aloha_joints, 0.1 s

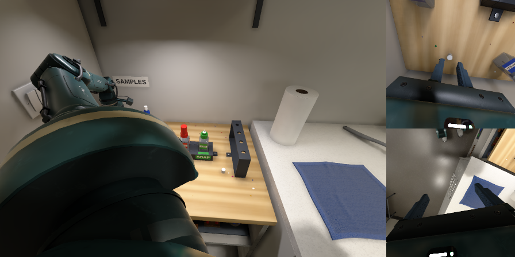R joints 123 33 -95 101 -60 98 -111, 401 -111 1240, 0 0 -100, 0 100 0, 110. L joints 56 103 -108 46 -45 62 -109, 83 795 939, 0 0 -100, -63 -78 0, 30. Torso joints 477. Base. Head 60 38. Camera 73 75 1418, 40 68 -61, 87 -50 0
[0.980, 1.802, -1.883, 0.810, -0.783, 1.079, -1.907, 0.27, 2.148, 0.576, -1.657, 1.762, -1.051, 1.702, -1.939, 1.00, 0.477, 0.000, 0.000, 0.000, 1.046, 0.658]

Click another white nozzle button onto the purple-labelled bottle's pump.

[0.986, 1.787, -1.908, 0.792, -0.763, 1.074, -1.918, 0.27, 2.148, 0.576, -1.657, 1.762, -1.051, 1.703, -1.939, 1.00, 0.476, 0.000, 0.000, 0.000, 1.046, 0.658]
